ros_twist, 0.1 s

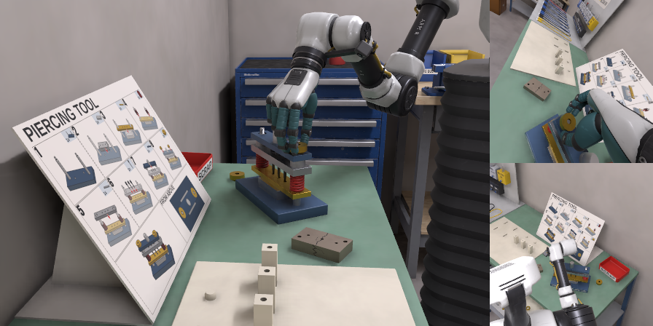R 565 -285 1005, 0 0 -100, 100 3 0, 37, tips 15 20 124, 24 72 126, 7 72 125, -10 40 66, -22 39 60. Base. Camera 1341 159 1263, -77 -56 -31, -58 81 -2

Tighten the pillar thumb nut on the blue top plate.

twist: {linear: {x: 0.000, y: 0.000, z: 0.000}, angular: {x: 0.00, y: 0.00, z: 0.00}}
gripper: {position: 0.029}
thumb: {thumb_x: 0.000, thumb_y: 0.000, thumb_z: 0.000}
index: {index_x: 0.000, index_y: -0.014, index_z: 0.000}
middle: {middle_x: 0.000, middle_y: -0.015, middle_z: 0.000}
ring: {ring_x: 0.000, ring_y: 0.000, ring_z: 0.000}
little: {little_x: 0.000, little_y: 0.000, little_z: 0.000}
cmd_vel: {linear: {x: 0.000, y: 0.000}, angular: {z: 0.00}}
